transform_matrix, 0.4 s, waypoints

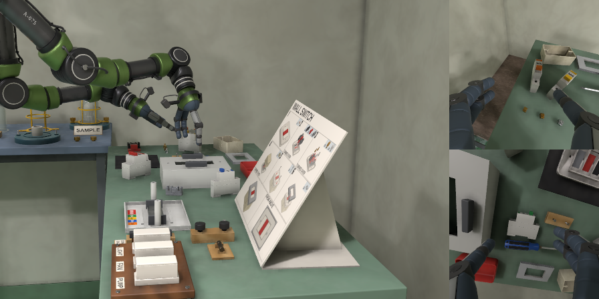R 636 50 100, 7 4 -100, -36 93 2, 95, tips 0 -57 146, 12 55 147, -12 55 147. L 583 354 82, 79 21 -57, 26 -97 0, 95, tips 0 57 145, 12 -56 147, -12 -56 147. Base. Camera 423 -1741 468, 17 96 -22, 98 -17 2
right matrix: -0.932 -0.356 0.066 0.636 -0.354 0.934 0.042 0.050 -0.076 0.016 -0.997 0.100; gripper: 0.095; thumb: 0.000 -0.057 0.146; index: 0.012 0.055 0.147; middle: -0.012 0.055 0.147
left matrix: 0.555 0.259 0.790 0.583 0.150 -0.966 0.212 0.354 0.818 0.001 -0.575 0.082; gripper: 0.095; thumb: 0.000 0.057 0.145; index: 0.012 -0.056 0.147; middle: -0.012 -0.056 0.147
base: 0.000 0.000 0.000

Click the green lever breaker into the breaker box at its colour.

right matrix: -0.975 -0.073 0.210 0.649 -0.071 0.997 0.016 0.053 -0.211 0.000 -0.978 0.051; index: 0.012 0.056 0.147; middle: -0.012 0.056 0.147
left matrix: 0.555 0.259 0.791 0.583 0.151 -0.966 0.211 0.354 0.818 0.002 -0.575 0.082; gripper: 0.096; index: 0.012 -0.056 0.146; middle: -0.012 -0.056 0.146
